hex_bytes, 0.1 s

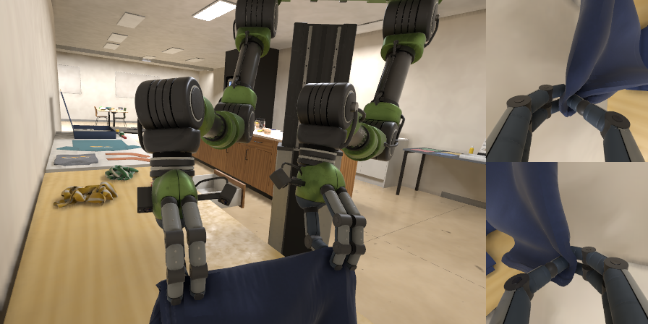R -47 195 248, 30 58 -76, 21 -82 -54, 0, tips 0 -5 141, 12 9 144, -12 9 145. L 142 194 324, 13 68 -73, -32 72 61, 0, tips 0 6 141, 12 -8 145, -12 -9 145. Base. Camera 1309, 2 21 98, 100 -7 0

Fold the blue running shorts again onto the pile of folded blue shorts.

7B18648868028657BBFFF80080080080080080080080080082F7D48357FF7B07B1FFF800800800800800800800800800800800800
